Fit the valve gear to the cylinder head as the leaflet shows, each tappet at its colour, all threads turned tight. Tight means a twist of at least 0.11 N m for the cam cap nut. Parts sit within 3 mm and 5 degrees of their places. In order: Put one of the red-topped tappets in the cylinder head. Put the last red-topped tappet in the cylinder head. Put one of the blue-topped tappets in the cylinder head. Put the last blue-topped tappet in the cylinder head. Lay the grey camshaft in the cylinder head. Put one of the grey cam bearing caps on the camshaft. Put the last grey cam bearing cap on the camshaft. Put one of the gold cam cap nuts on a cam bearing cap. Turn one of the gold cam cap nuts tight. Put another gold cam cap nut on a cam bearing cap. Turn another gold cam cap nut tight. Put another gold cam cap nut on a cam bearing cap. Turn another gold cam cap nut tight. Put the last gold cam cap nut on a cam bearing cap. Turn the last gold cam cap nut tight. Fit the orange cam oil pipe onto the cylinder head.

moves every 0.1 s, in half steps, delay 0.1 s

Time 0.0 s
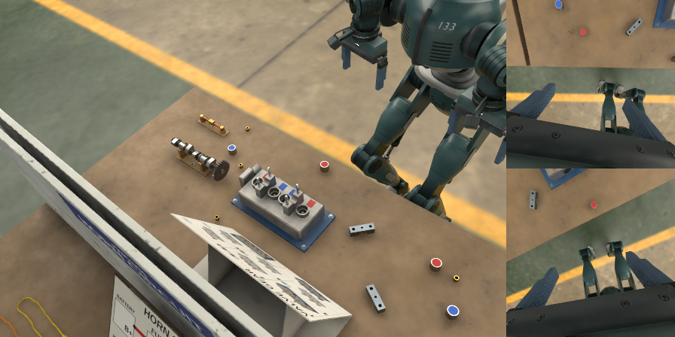C548 R537701497500600500441500581110e522660569 L588702427499600500442499581110e658659453

hold
B503498502
B510493506
B520487511
B531480517
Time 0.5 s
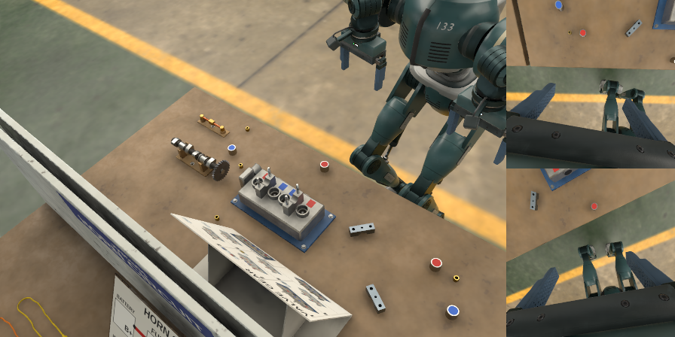C548 R535701496499600500441500580110e520660568 L586702427499600500441499580110e656659454

B540475522
B546471526
B549469528
B551468529
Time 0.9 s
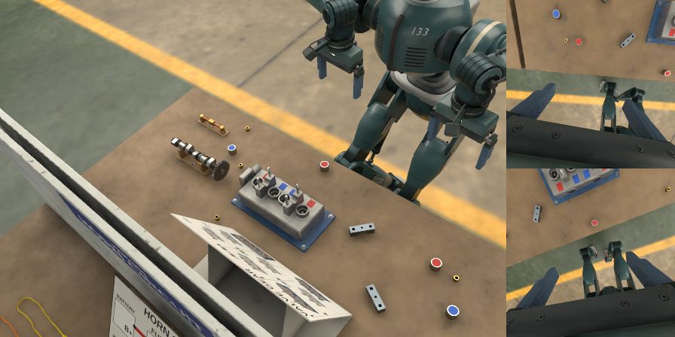C548 R519701489499600500435500576110e501660561 L575702423499600500435499576110e644659455

B551468529
B549469527
B544471525
B537476521
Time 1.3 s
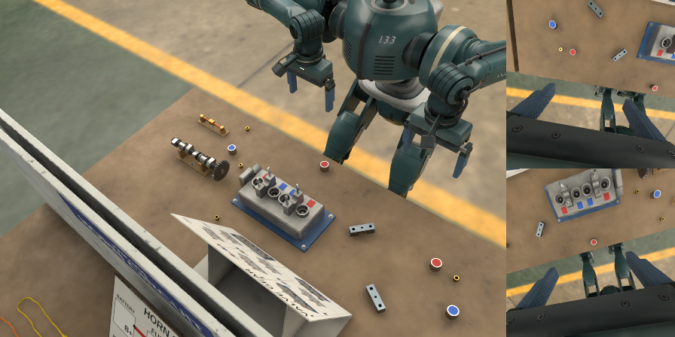C548 R500702479500600500429500570110e476660549 L561702418499600500429499570110e628659456

B529482517
B520488511
B509494505
hold
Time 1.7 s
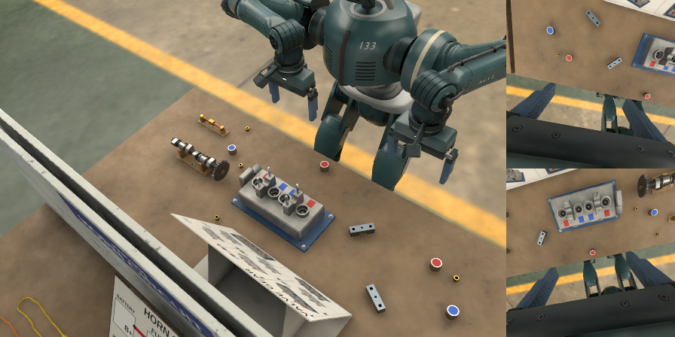C548 R490702472500600500426500567110e461660540 L554702415499600500426499567110e618659455

hold
hold
hold
hold
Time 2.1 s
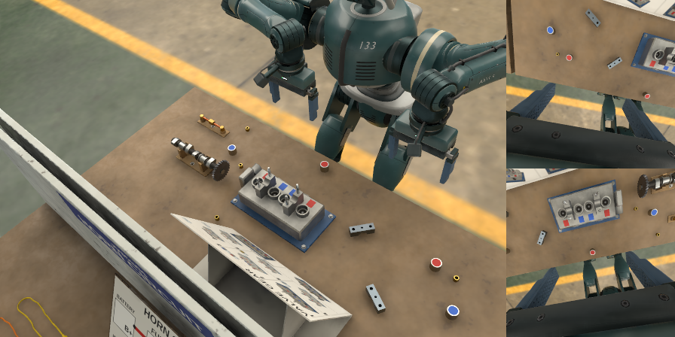C548 R491701473500600500426500567110e461660540 L554702415499600500426499567110e617659455

hold
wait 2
L502502496498498501500
L503506490497496502500
L505508484495494506500
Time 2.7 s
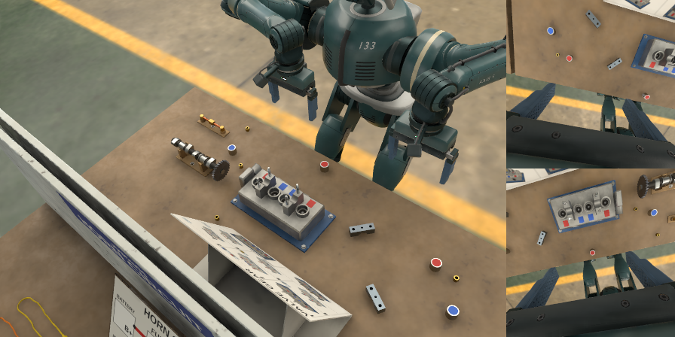C548 R490701473500600500426500567110e461660540 L555702415499600499425499566110e618659455

L509512479493492508500e516506505
L513514473491492509500e520504507
L512518469488490511500e523508508
L514522462488488514500e528514507
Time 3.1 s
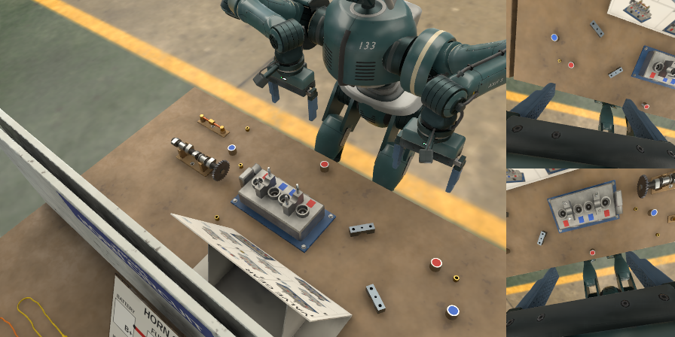C548 R490701473500600500426500567110e461660540 L556705410493600493422499562110e621661456

L516526458486486515500e532518506
L517528455486486518500e535520507
L517530455484486519500e536524508
L516534454483486520500e538528507
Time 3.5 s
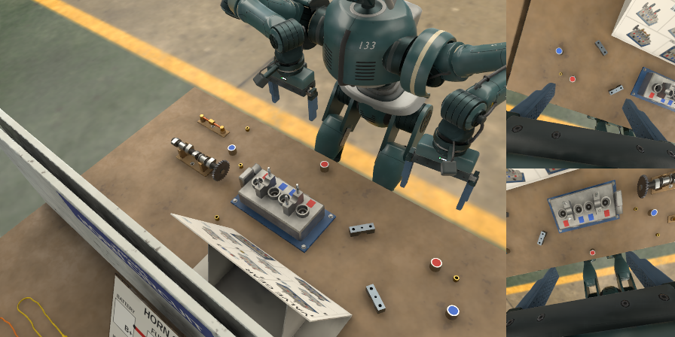C548 R490701473500600500426500567110e461660540 L560711401482597482416494554110e627664457

L513538453482486523500e538532507
L509540454482488526500e538536507
L502544459483490527500e536542506
L494546465482492530500e535546504
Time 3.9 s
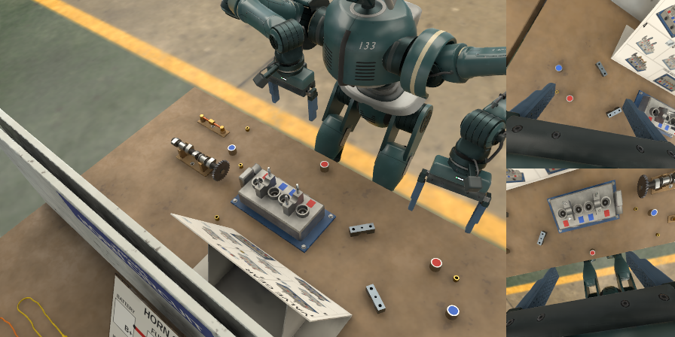C548 R490702473500600500426500567110e461660540 L562719391467589467413485547110e635671459

L485544469482494533500e534550502
L473542477480498534500e530554500
L463538483479502535500
L453526487474508536500e519558496
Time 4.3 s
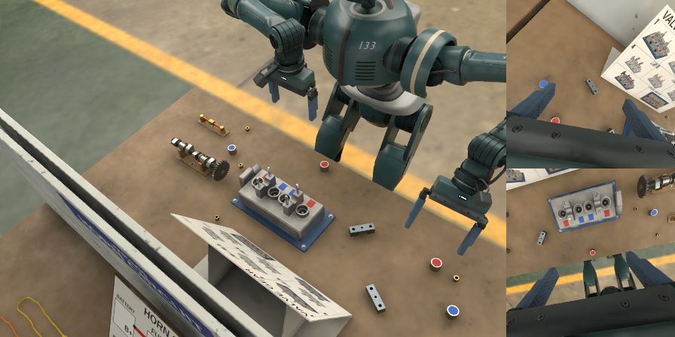C548 R490701473500600500426500567110e461660540 L558728385448573455417471548110e642682459

L447510489469514535500e516560495
L444490491456518532500e511556495
L446468490441524524500e504550492
L452450493429528515500e502542493
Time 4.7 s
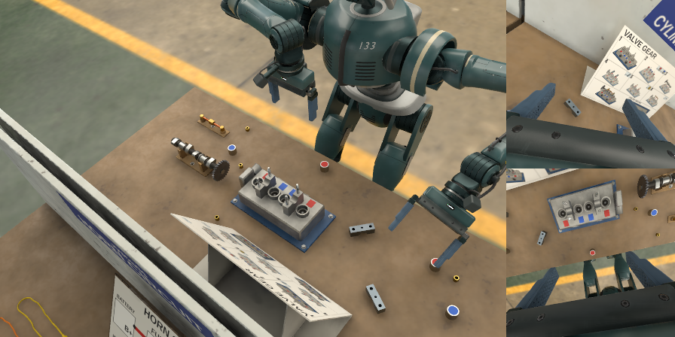C548 R490702473500600500426500567110e461660540 L546729383428543446432468566110e646695458

L460440497422528505500e500534493
L466438505417528499500e498528494
L471440514415528493500e496522491
L472446526416528490500
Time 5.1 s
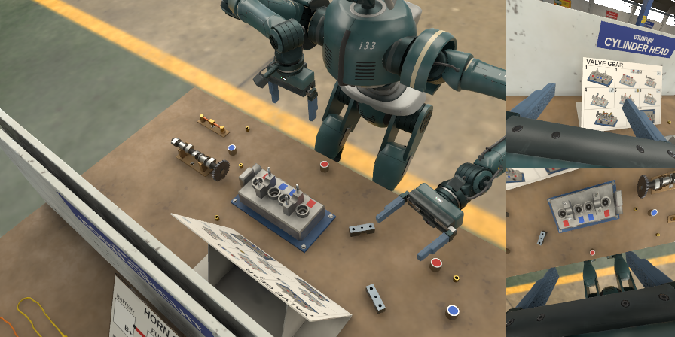C548 R490701473500600500426500567110e461660540 L538716384415509449450512585110e646702456

L470456537413528487500
L468468548412530485500
L468482558415534483500
L470498564419534480500
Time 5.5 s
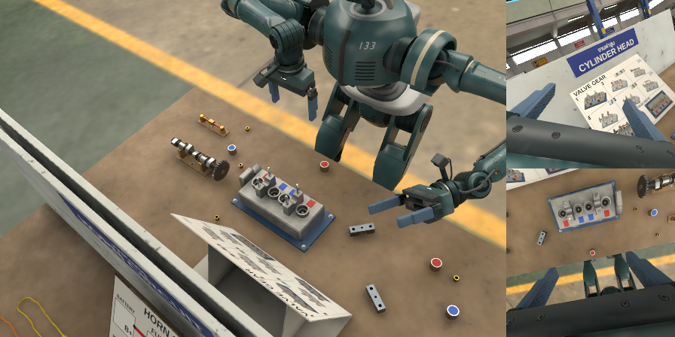C548 R490701473500600500426500567110e461660540 L531708393405490470472568567110e644706455

L472516570417536479500
L476530572419538477500
L482544567424540474500e488512487
L490558561427540472500e488510487
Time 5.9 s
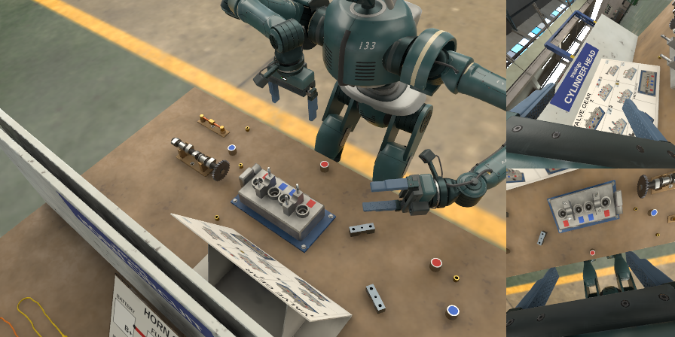C548 R490701473500600500426500567110e461660540 L526712408400497503498598519110e642709452

Re500498503 L500570554430542469500e485494486
L510576545435542468500e488492487
Re501500502 L521588539426548463500e485488486
L534600530424550457500e484490485
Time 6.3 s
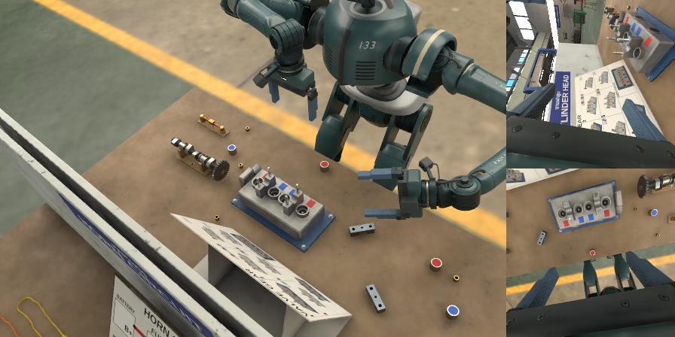C548 R490701473500600500426500567110e461660540 L526725418406523525515595472110e639709450

L542594514434546457500e486490488
Re498496501 L548580497446538460500e487490489
Re500506500 L552570487453534463500e489490491
L556560479457532462500e488490494
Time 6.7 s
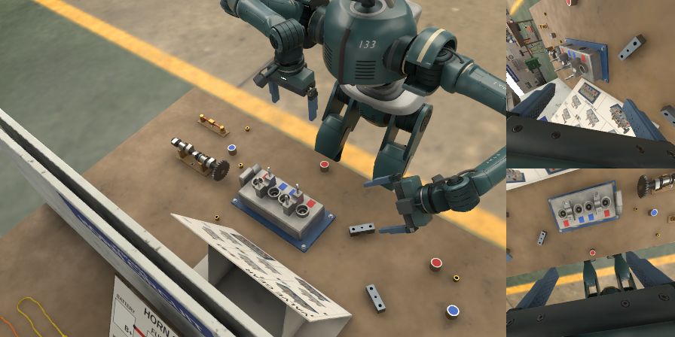C548 R490701473500600500426500567110e461659540 L536744420429562533522564427110e636707447

L559550472462530461500e490492493
L561542468464526462500e489488495
L562534462468522464500e491488494
L560524461471520464500e492488496
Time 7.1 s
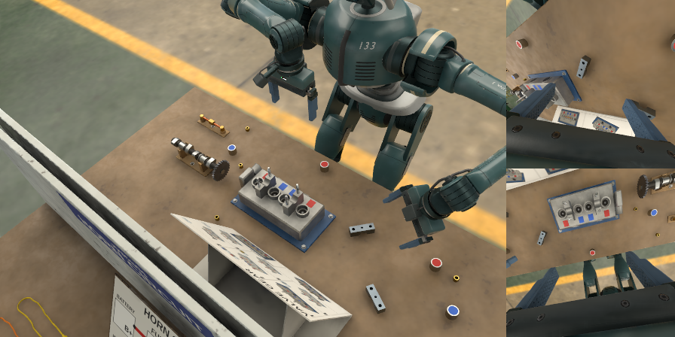C548 R490701473500600500426500567110e461660540 L549754414456587524518534408110e634705446

L557518463475518466500e492488496
L554510465478516469500e496490498
L551506468482512471500e496492498
L546502471485510476500e496492498
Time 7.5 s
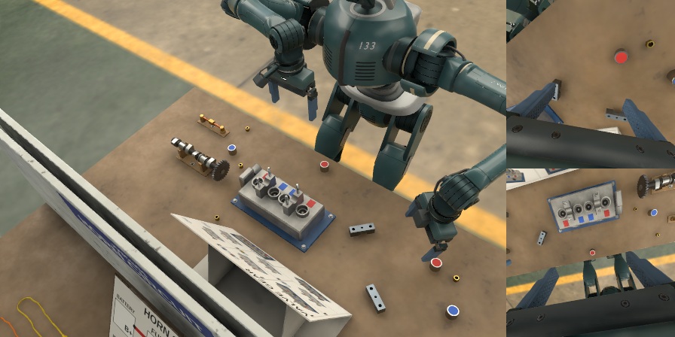C548 R490701473500600500426500567110e461660540 L561757405481598511511513402110e633703445

L538498474487508479500e496492498
L532496479489506481500e496494498
L525498484491504484500e496494498
L518498487495504489500
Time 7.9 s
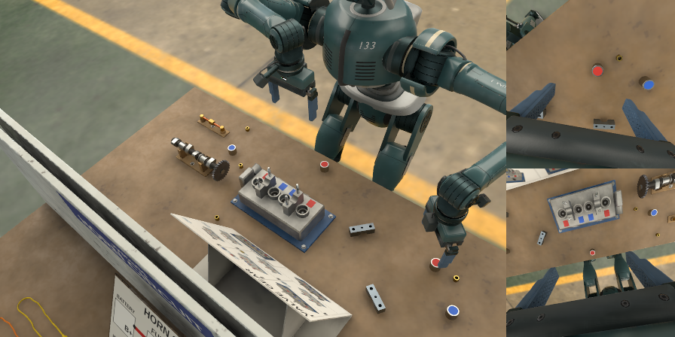C548 R490702473500600500426500567110e461660540 L569757400496600502507502400110e632701445

L511498492496502495500
hold
hold
hold
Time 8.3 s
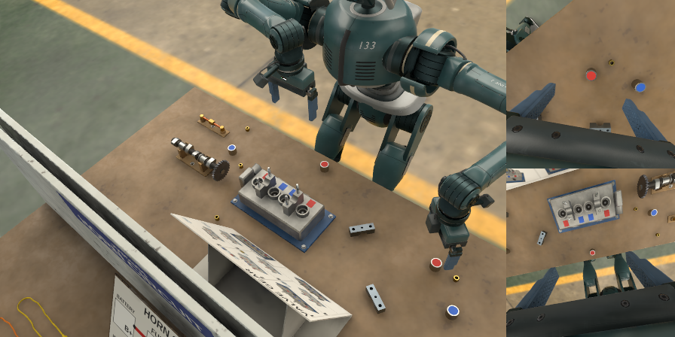C548 R490701473500600500426500567110e461660540 L571757399500600500506500400110e632701445

R491500511 L500514500
R481500529500502500500 L500532500500502497460
R467500549500504500500 L500554500500502497460
R456502565500508500500 L500568500500500500460
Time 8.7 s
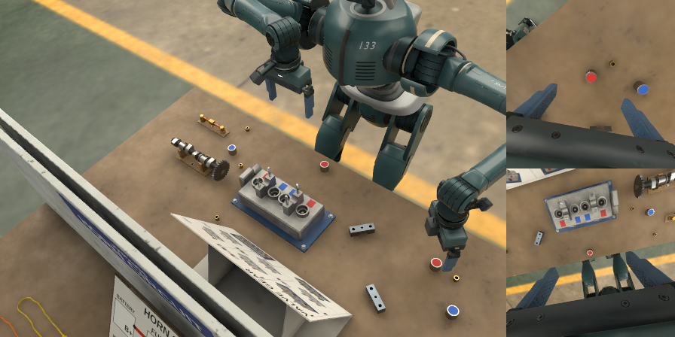C548 R488702477500600500427500568110e458660543 L571761399501600500505500400101e632701444

R447502576500510500500 L500558500500500500460
R443502584500510500500e451502585 L500538500500500500460
R441502588502510499500e456506592 L500518500498500501468
R441502588502510499500e460512591
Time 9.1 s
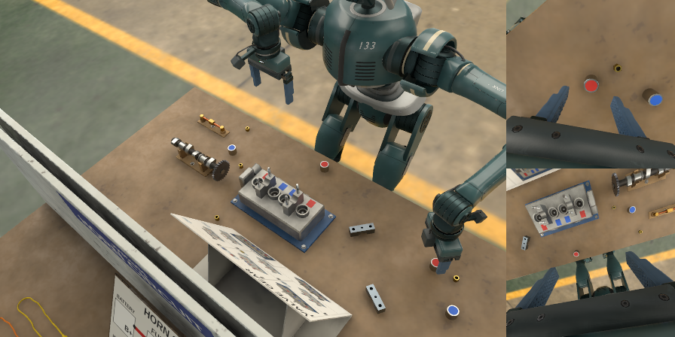C548 R476702494500600499431500573110e447660559 L571772399501600500505500400065e630703443

R439502586501510502500 L500500500
R439502586501510502500
R442502587502510499500
R442502587502510499500e480530591
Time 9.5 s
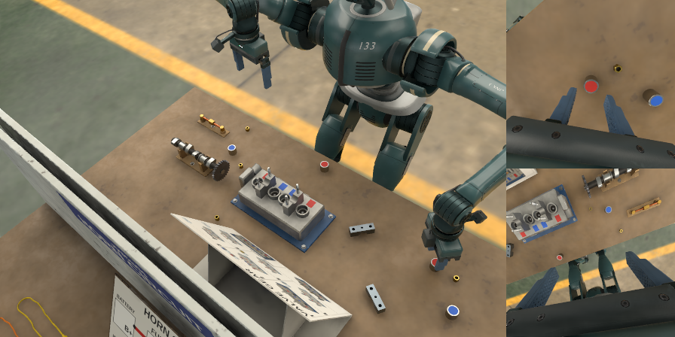C548 R463703513500600499437500578110e439664579 L571773399500600500505500400046e631703444

R441502585501510502500e486532589
R439504586501512502500e491538586
R439508586500512500500e494546584
R443510584502510499500e498550578
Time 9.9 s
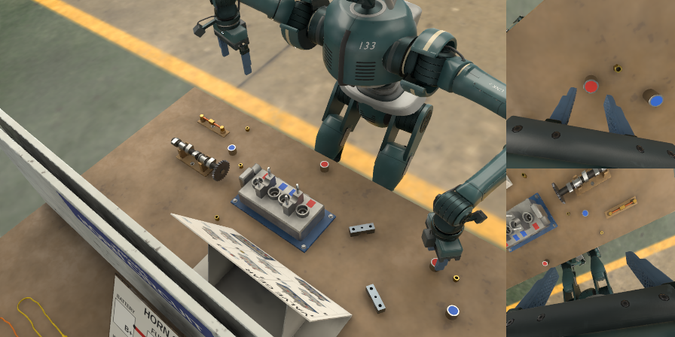C548 R450704532500600499444501583110e435672599 L571773399500600500505500400046e631703444

R447512576503508500500e501548566
R457516563501506502500e505542554
R474520539
R487520517
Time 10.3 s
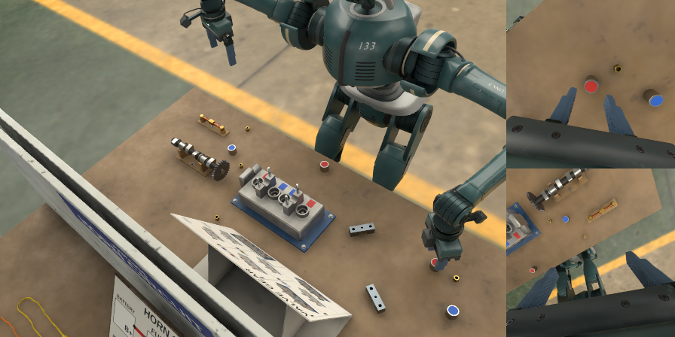C548 R440707547500600499449501586110e436683614 L571773399500600500505500400046e631703444

R497514502
hold
R500500500
hold
L500502500500502500500
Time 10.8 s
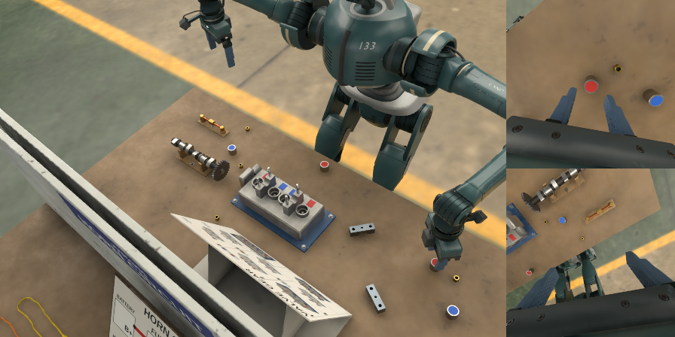C548 R439709548500600500448500586110e436685616 L571773399500600500505500400046e631703444

L506510501500514500500
L508520501500528500500
L508526501500534500500
L507526500500530500500
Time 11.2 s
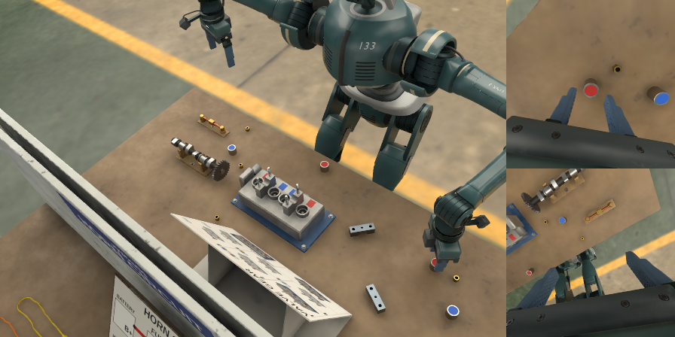C548 R439709548500600500449500586110e436685616 L572776399500600500491500400046e631704444

L504526499500518500500
L503522500
L500514500
hold
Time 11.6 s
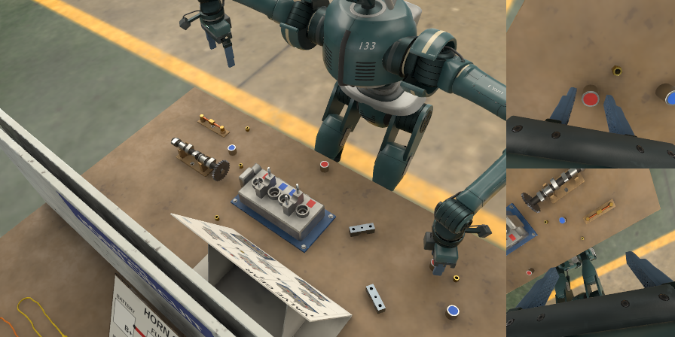C548 R439709548500600500449500586110e436685616 L573781399500600500480500402046e631705444

hold
L500498500500500500460
L500498500500500500460
L500500500500500500460
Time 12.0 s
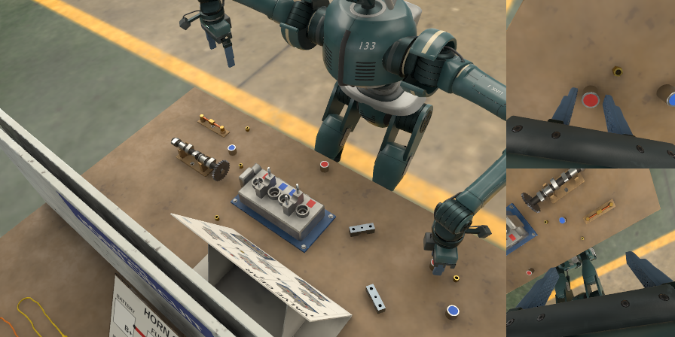C548 R439709548500600500448500586110e436685616 L573781399500600500480500402038e631705444

L500500500500500500466
hold
hold
L500498500
L498486501
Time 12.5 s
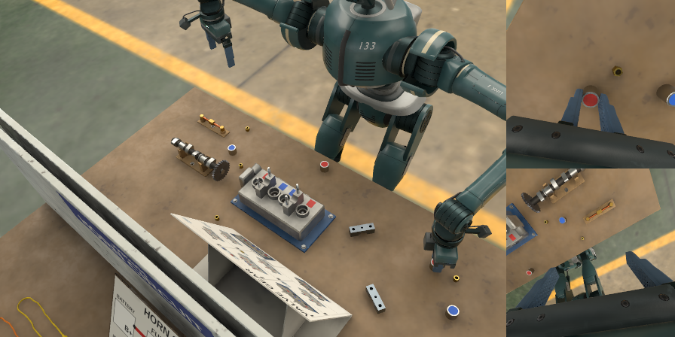C548 R439709548500600500448500586110e436685616 L573781399500600500480500402027e631705444

L492472503
L471464514500504500500
L444462526500508500500
L424462535500512500500
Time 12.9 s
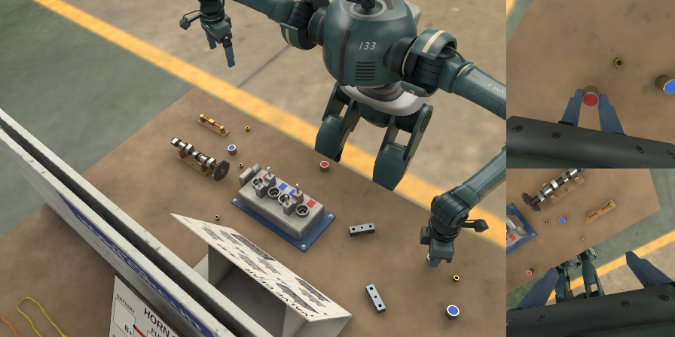C548 R439709548500600500448500586110e436685616 L569775401500600500478500402027e631704443

L416466541500516500500e452474475
L412470542500518500500
L409470542500518500500
L410474543500516500500
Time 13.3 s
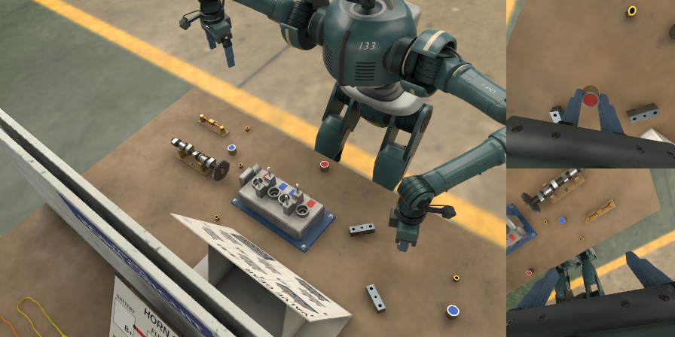C548 R439709548500600500449500586110e436685616 L551768410500600500467500406027e621699439

L412476542500516500500
L410476543501518502500
L410478543501518502500e425476486
L411478541500516500500e419472490
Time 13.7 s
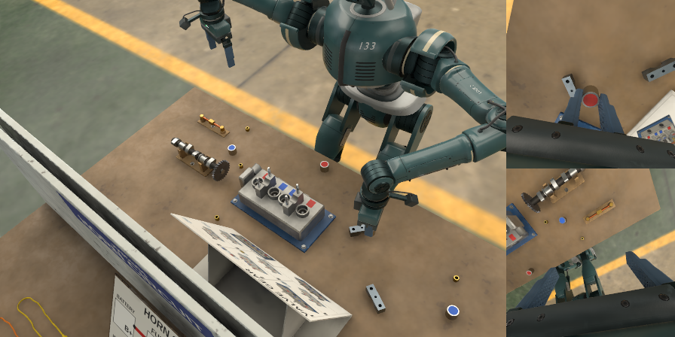C548 R439709548500600500448500586110e436685616 L531763419500600500455500411027e607695434

L409478542500516500500
L410478543500516500500
L410480543500518500500
L409482542500518500500
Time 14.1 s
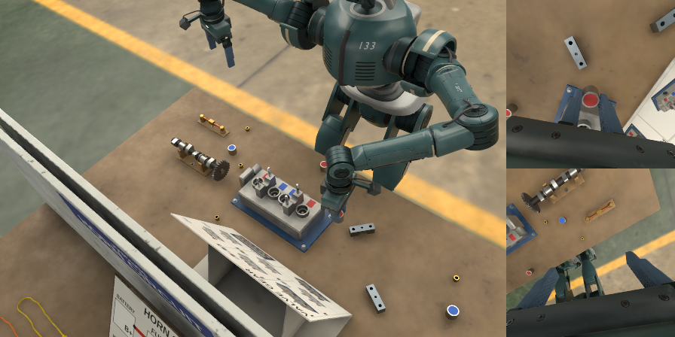C548 R439709548500600500449500586110e436685617 L512758428501600500444501417027e588690433

L409486542500518503500
L420492539500514503500
L432498532500510500500e434492518
L459508518500506500500e457500512
